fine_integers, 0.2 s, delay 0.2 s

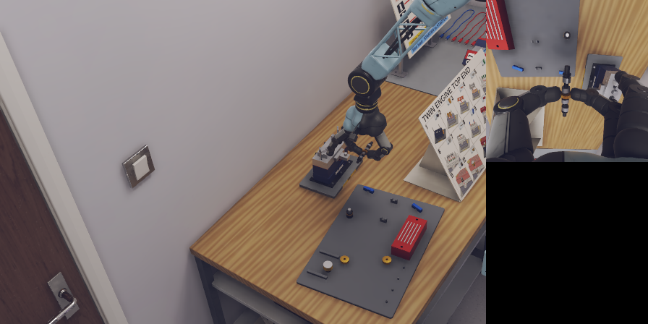R 651 -6 179, 6 1 -100, 99 16 6, 13, tips 0 -22 158, 30 95 176, 0 15 160, -30 96 176. Camera -174 1180 1424, 58 -50 -65, -73 -66 -14
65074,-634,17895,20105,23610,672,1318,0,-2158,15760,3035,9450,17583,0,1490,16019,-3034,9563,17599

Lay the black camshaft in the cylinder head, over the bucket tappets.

76770,-2866,17717,20371,23427,633,14,0,-1806,15590,3034,9544,17563,0,916,15769,-3034,9460,17658
